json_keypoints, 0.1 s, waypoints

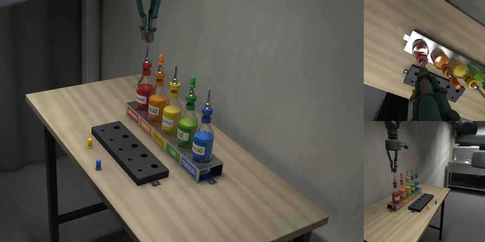R 657 121 301, 1 0 -100, 94 -34 1, 12. Camera -137 -1221 883, 51 71 -49, 84 -54 9
{"arm": {"points": [656.0, 121.0, 420.7, 641.8, 126.4, 300.6, 672.1, 115.6, 300.8]}}

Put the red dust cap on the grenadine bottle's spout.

{"arm": {"points": [656.4, 121.1, 402.6, 644.4, 125.6, 282.5, 669.7, 116.5, 282.6]}}
